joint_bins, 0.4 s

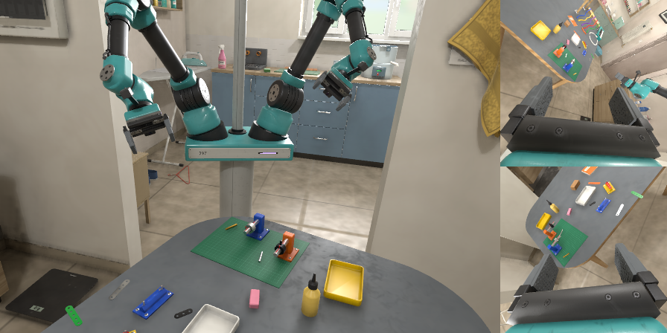R joints 13 24 108 97 18 63, 639 -288 244, 78 33 -53, 22 -94 -26, 94. L joints 16 2 130 96 37 80, 468 253 345, 78 -54 -33, -26 -75 61, 94. Camera 1518 -137 536, -91 12 -39, 12 99 4

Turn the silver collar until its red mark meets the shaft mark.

101 154 110 106 93 216 255 128 128 128 128 128 128 255
